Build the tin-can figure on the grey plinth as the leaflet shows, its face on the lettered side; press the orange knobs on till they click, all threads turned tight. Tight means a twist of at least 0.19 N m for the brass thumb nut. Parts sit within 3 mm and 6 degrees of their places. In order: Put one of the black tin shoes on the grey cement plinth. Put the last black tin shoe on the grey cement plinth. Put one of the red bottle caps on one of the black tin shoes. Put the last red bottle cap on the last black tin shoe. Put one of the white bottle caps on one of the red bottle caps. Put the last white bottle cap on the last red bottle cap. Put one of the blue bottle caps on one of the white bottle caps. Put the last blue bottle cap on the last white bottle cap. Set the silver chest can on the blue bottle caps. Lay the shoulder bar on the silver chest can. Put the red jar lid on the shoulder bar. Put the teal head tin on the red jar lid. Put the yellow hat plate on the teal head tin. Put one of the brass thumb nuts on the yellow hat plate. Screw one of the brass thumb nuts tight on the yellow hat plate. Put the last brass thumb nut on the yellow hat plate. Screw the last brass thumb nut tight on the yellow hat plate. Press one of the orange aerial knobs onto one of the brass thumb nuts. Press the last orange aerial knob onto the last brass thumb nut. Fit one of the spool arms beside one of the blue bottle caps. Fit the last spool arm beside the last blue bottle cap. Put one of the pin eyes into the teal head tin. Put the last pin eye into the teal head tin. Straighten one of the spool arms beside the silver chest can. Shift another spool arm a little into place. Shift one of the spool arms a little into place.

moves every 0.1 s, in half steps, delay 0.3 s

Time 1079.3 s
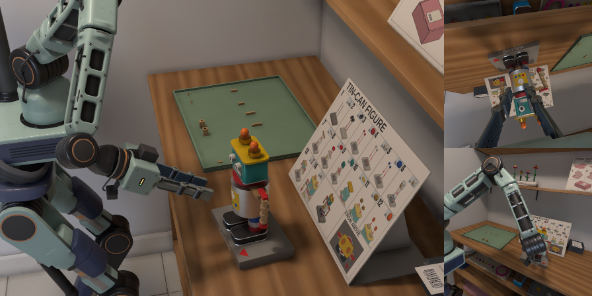C533 R481711534581551528467501594031e434616578

R569542494507504483500
R556528505504502489500
R539516507500502496500e518522504
R522508507
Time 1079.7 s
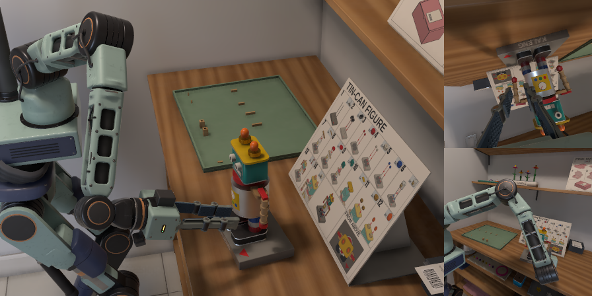C533 R495722524589531532466501594031e436637562

hold
hold
hold
hold
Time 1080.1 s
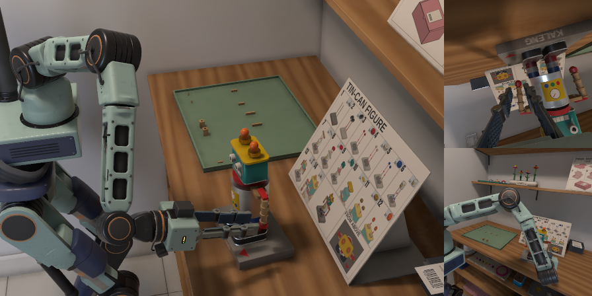C533 R504726525591526532466501594031e439643561

hold
R511502504
R524504508
R535508511502500499500
R538510512
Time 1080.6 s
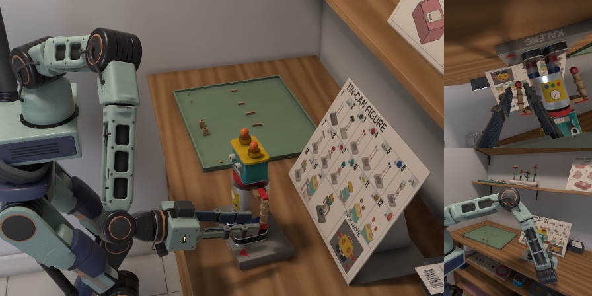C533 R504726525591526532467501594031e439643561

R529508508
R519504506
R508502503
hold
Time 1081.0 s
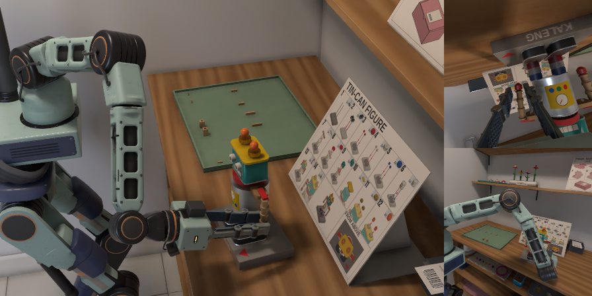C533 R510728527591526532467501594031e441644563

hold
R500500500500500500469
hold
hold
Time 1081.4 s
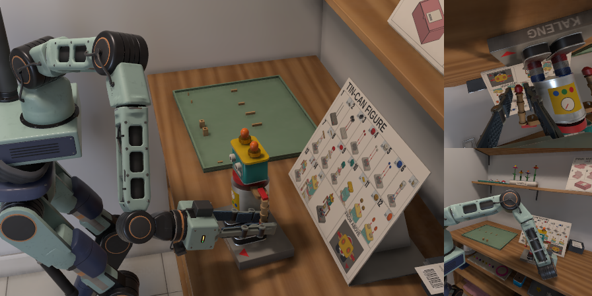C533 R513728528591525532467501594031e442645563

hold
hold
hold
R498500501
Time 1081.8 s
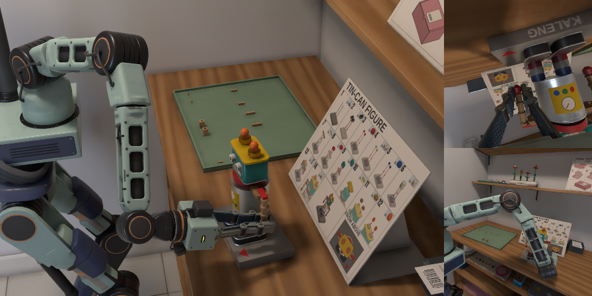C533 R513728528591525532467500594017e442645563

R496496493
R497496490
hold
R499500498500502500500
hold
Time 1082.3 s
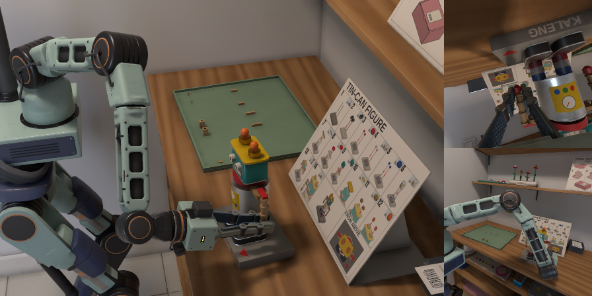C533 R513728527591526532467501594017e442645563

hold
R498500501497498499500
R498500501496498500500
R498502501
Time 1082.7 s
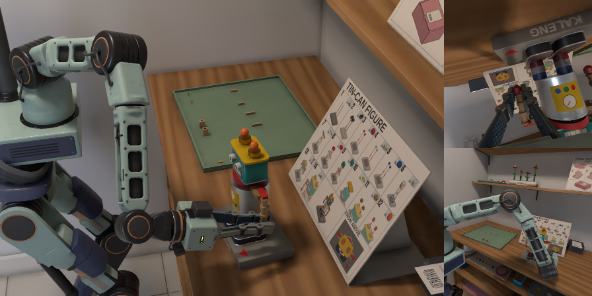C533 R513728527592526531468501595017e442644563

R500506500
hold
hold
R500500500500500500500
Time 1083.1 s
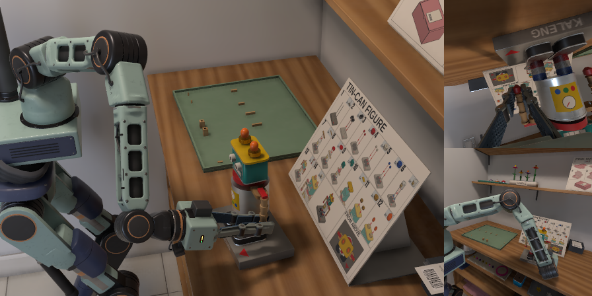C533 R512728527591527531467502594017e442644563

hold
hold
hold
R500500500500500500510
R500500500500500500505
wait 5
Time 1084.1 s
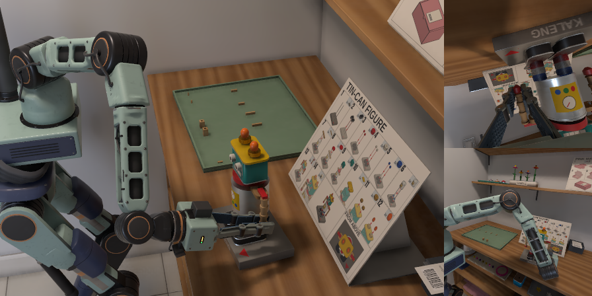C533 R513728527591526531467502594017e442645563

R500502500
R499504503
hold
hold
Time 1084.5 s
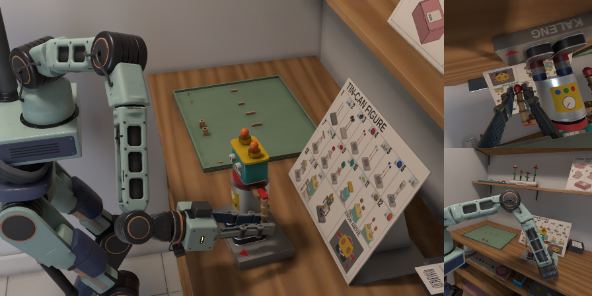C533 R513728527591526531467502594022e442645563

hold
R500500500498500501500
hold
R499500503500500500503
hold
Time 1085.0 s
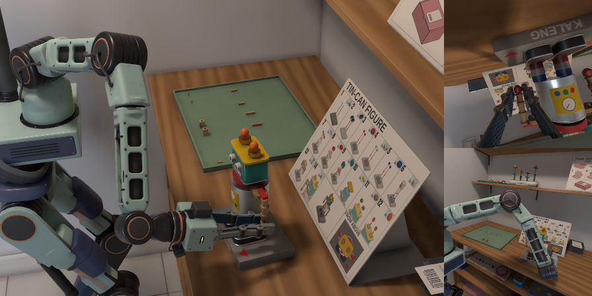C533 R512729527591526531467502594022e442645563

R500500500500500500504
R500500500
R500500500500500500507
hold
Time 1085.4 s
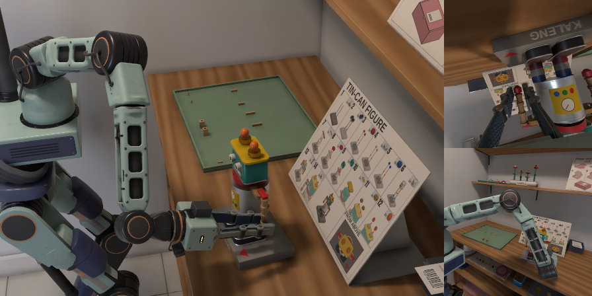C533 R512729527591526531467503594025e442645563

hold
hold
R484496495
R461490486500500500522
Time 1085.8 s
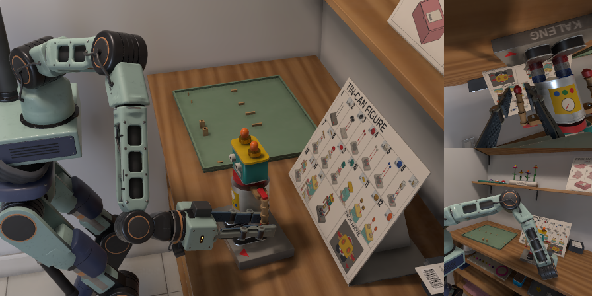C533 R512729527591526531467503594035e442644563

R435480470
R424476456500500500539
R424478435e464508464
R431484418e463524458
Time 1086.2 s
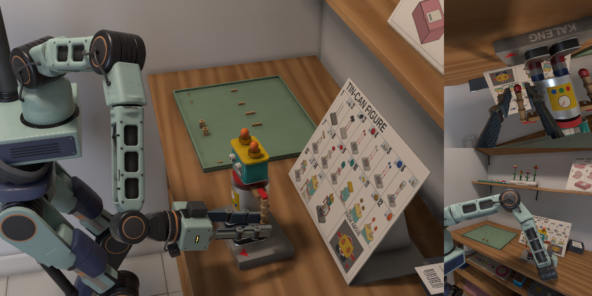C533 R509728526591526531467503594041e440643562

R445488414e462534456
R458490418
R471494438
R478496457
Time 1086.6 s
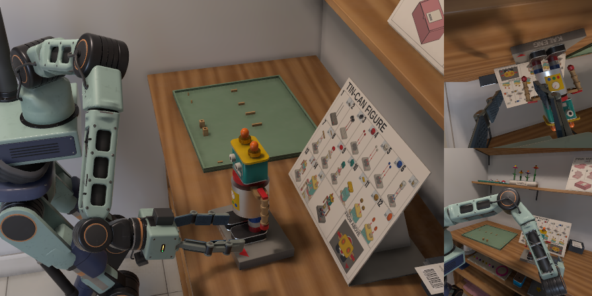C533 R493723513591527531467503594080e432644555

R490496480
hold
hold
hold
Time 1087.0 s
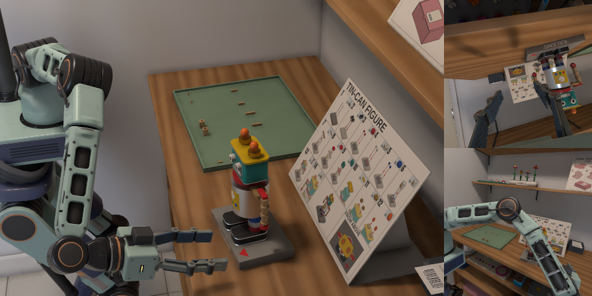C533 R485721499591527532466502594080e425651547

hold
hold
hold
hold
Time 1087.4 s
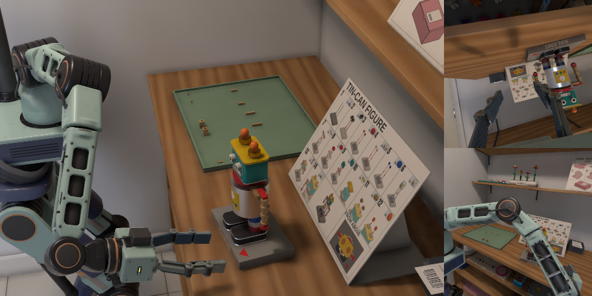C533 R485721498591527531467503594080e425651547

hold
hold
hold
hold
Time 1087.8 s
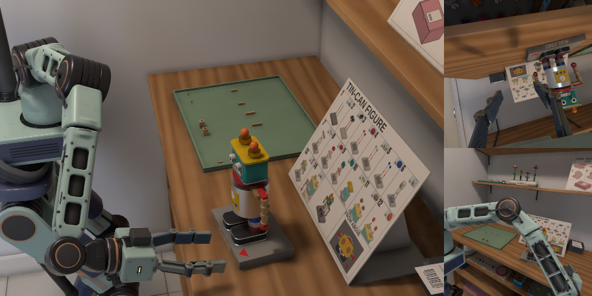C533 R485721498591527531467503594080e425651547

hold
hold
hold
hold
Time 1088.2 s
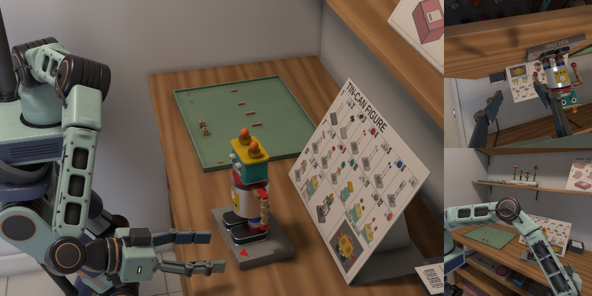C533 R485721498591527531467503594080e425651547

done
